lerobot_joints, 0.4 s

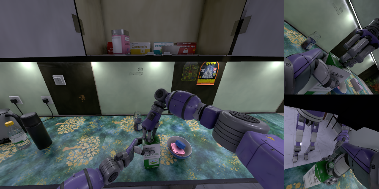R joints 101 20 -82 57 118 -95 -96, 509 -58 1012, -1 0 -100, -70 72 0, 18, tips 15 31 124, 24 63 125, 6 64 125, -10 40 62. L joints 47 30 -57 93 -140 1 -95, 510 -59 953, 7 -99 -14, -100 -7 0, 53, tips 16 -12 124, 21 -80 125, 5 -80 125, -12 -81 122. Torso joints 484. Camera 151 -3 1411, 92 -2 -40, -3 -100 0
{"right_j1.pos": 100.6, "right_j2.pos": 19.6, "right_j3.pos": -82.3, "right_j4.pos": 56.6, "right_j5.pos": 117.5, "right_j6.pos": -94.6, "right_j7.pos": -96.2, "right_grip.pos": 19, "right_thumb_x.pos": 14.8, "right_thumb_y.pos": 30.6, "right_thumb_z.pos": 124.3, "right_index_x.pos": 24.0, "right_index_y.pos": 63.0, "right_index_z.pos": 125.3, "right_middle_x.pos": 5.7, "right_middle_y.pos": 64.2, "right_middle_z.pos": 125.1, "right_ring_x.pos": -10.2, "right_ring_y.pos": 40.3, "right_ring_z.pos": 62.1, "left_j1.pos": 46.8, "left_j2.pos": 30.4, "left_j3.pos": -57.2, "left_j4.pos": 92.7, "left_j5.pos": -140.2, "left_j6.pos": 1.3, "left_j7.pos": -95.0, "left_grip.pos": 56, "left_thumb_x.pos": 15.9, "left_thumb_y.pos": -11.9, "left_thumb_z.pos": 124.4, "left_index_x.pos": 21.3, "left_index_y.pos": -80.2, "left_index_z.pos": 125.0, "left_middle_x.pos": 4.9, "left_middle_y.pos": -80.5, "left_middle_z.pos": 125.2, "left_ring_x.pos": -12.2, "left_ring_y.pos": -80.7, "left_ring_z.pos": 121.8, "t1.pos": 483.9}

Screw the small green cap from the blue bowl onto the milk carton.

{"right_j1.pos": 98.9, "right_j2.pos": 33.3, "right_j3.pos": -82.9, "right_j4.pos": 78.7, "right_j5.pos": 112.9, "right_j6.pos": -69.8, "right_j7.pos": -60.0, "right_grip.pos": 3, "right_thumb_x.pos": 17.8, "right_thumb_y.pos": 59.6, "right_thumb_z.pos": 112.3, "right_index_x.pos": 21.0, "right_index_y.pos": 49.0, "right_index_z.pos": 120.3, "right_middle_x.pos": 5.2, "right_middle_y.pos": 48.3, "right_middle_z.pos": 118.2, "right_ring_x.pos": -10.2, "right_ring_y.pos": 41.3, "right_ring_z.pos": 57.4, "left_j1.pos": 46.9, "left_j2.pos": 30.5, "left_j3.pos": -57.6, "left_j4.pos": 92.3, "left_j5.pos": -140.1, "left_j6.pos": 0.8, "left_j7.pos": -94.9, "left_grip.pos": 40, "left_thumb_x.pos": 13.1, "left_thumb_y.pos": -33.2, "left_thumb_z.pos": 121.3, "left_index_x.pos": 20.2, "left_index_y.pos": -69.1, "left_index_z.pos": 124.4, "left_middle_x.pos": 5.1, "left_middle_y.pos": -73.8, "left_middle_z.pos": 123.6, "left_ring_x.pos": -12.7, "left_ring_y.pos": -78.7, "left_ring_z.pos": 121.3, "t1.pos": 484.7}
